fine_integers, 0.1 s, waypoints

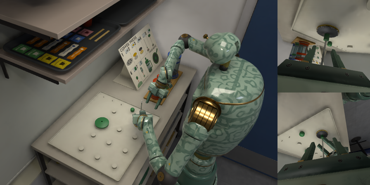R 364 -4 132, 13 41 -90, -97 26 -3, 58. L 403 64 75, 44 -69 -58, 84 54 0, 50. Base. Camera 5 1010 1165, 30 -68 -66, -89 -46 6
36429,-362,13166,-16801,21746,3554,5828,40262,6406,7511,10751,19643,-5523,4989,0,0,0

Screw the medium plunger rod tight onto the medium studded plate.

38607,4139,21166,-22796,20516,632,2997,40170,6584,3111,11830,21537,-4471,8489,16,-2,-3
